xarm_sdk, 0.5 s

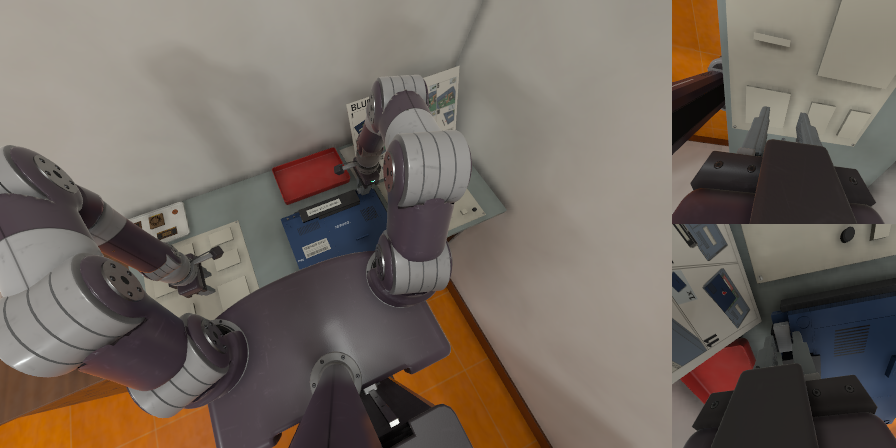R 412 -307 65, 0 0 -100, -100 0 0, 25. L 283 251 102, 0 0 -100, 100 0 0, 40. Base. Camera -3 -24 866, 37 -16 -91, -40 -92 0
right.set_servo_cartesian([411.9, -306.6, 65.4, 179.8, -0.2, -90.1])
right.set_gripper_position(227)
left.set_servo_cartesian([283.4, 251.3, 102.2, -179.7, -0.1, 89.9])
left.set_gripper_position(362)
base.move(0.0, 0.0, 0.0)

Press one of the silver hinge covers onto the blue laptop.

right.set_servo_cartesian([412.7, -306.6, 70.0, 179.9, -0.2, -90.1])
left.set_servo_cartesian([283.3, 251.4, 102.1, -179.7, -0.2, 89.9])
base.move(0.2, -0.2, 0.0)
